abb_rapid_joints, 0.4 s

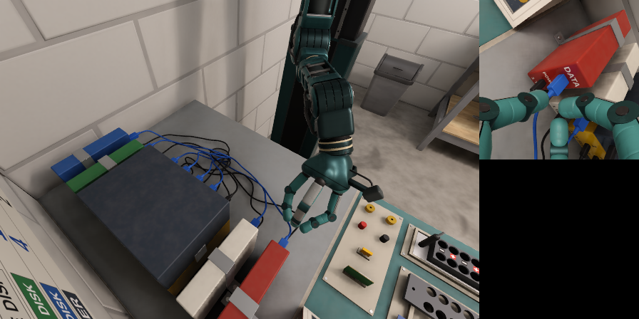R joints -32 5 96 16 -63 77, 511 226 126, 75 -4 -66, 29 -88 37, 16, tips 0 -20 151, 7 4 147, -18 10 152. Torso joints 790. Base. Camera 740 236 542, -53 -36 -77, -59 81 3
MoveAbsJ [-31.7,5.1,96.3,16.4,-63.0,77.5], vmax, fine, tool0;
g_MoveTo 16.2;
Set_thumb [0.0,-20.2,151.4];
Set_index [7.3,4.2,146.8];
Set_middle [-17.8,10.3,151.7];
Set_torso [790.2];
Set_base [0.0,0.0,0.0];

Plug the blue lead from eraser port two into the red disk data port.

MoveAbsJ [-30.6,-0.3,115.5,17.5,-79.6,81.5], vmax, fine, tool0;
g_MoveTo 61.6;
Set_thumb [0.0,-41.8,152.1];
Set_index [35.9,20.7,152.2];
Set_middle [-36.3,20.5,152.3];
Set_base [0.1,0.0,0.0];
